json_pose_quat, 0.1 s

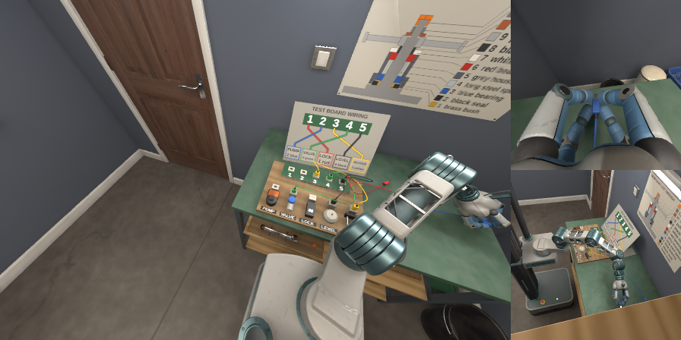R 542 -576 69, -14 -83 -53, -63 49 -60, 21, tips 0 -19 156, 17 0 155, 0 21 157, -20 0 157. Base. Head 20 52. Camera 11 188 705, 58 21 -79, 33 -94 0
{"arm": {"position": [0.542, -0.576, 0.069], "rotation": [0.220, 0.265, -0.835, 0.430], "gripper": 0.021, "thumb": [0.000, -0.019, 0.156], "index": [0.017, 0.000, 0.155], "middle": [0.000, 0.021, 0.157], "ring": [-0.020, 0.000, 0.157]}, "base": [0.000, 0.000, 0.000], "head": [0.341, 0.909]}

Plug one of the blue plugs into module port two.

{"arm": {"position": [0.541, -0.576, 0.075], "rotation": [0.220, 0.264, -0.835, 0.429], "gripper": 0.006, "index": [0.017, 0.000, 0.154], "middle": [0.000, 0.016, 0.155], "ring": [-0.014, 0.000, 0.154]}}
